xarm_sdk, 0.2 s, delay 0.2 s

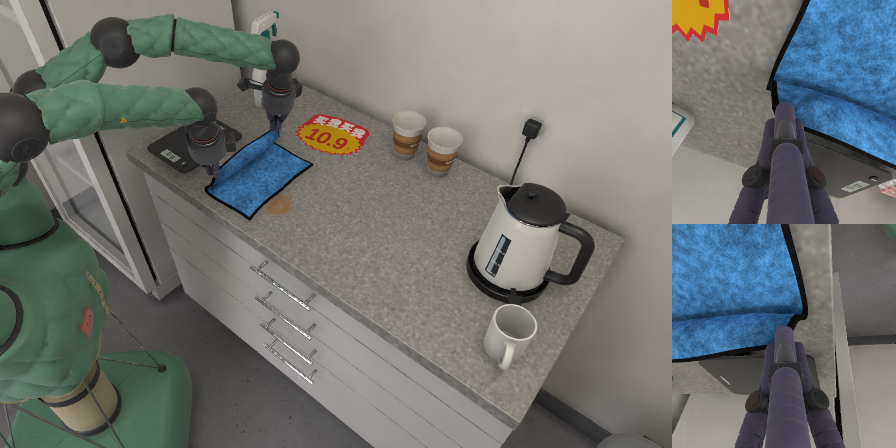R 481 222 94, -4 31 -95, -44 -86 -26, 6. L 632 395 95, -13 27 -95, 6 -96 -28, 5. Camera 670 -726 906, 8 68 -73, 99 -10 2
right.set_servo_cartesian([480.7, 222.4, 94.5, -164.8, 9.8, -24.1])
right.set_gripper_position(50)
left.set_servo_cartesian([632.1, 395.0, 94.9, -163.4, 6.3, 5.7])
left.set_gripper_position(42)

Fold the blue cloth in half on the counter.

right.set_servo_cartesian([520.6, 182.6, 57.6, -151.4, 17.3, -20.9])
right.set_gripper_position(36)
left.set_servo_cartesian([672.1, 358.8, 57.3, -150.0, 10.2, 7.8])
left.set_gripper_position(0)
